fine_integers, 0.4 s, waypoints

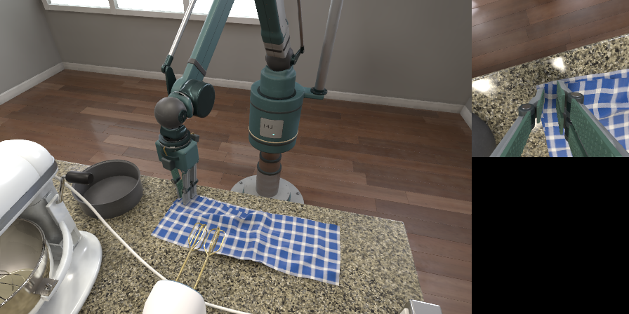R 852 -199 25, 1 2 -100, 29 96 2, 24. Camera 1460 120 723, -75 -18 -63, -24 97 0
85222,-19876,2530,4645,31032,360,2366

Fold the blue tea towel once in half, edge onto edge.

85213,-19749,2325,4656,31099,-111,1705
